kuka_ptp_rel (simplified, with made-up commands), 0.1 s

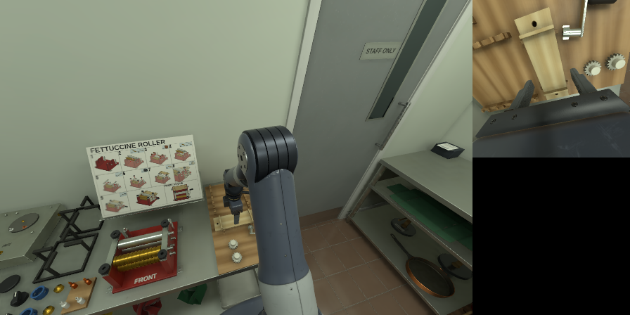R joints -3 40 95 1 46 91, 488 23 82, 0 1 -100, -100 -3 0, 76. Torso joints 568. Base. Camera 26 131 749, 78 -20 -59, -25 -97 0

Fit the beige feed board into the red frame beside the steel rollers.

PTP_REL {A1 0.31, A2 0.92, A3 -0.06, A4 0.01, A5 -0.86, A6 -0.31}
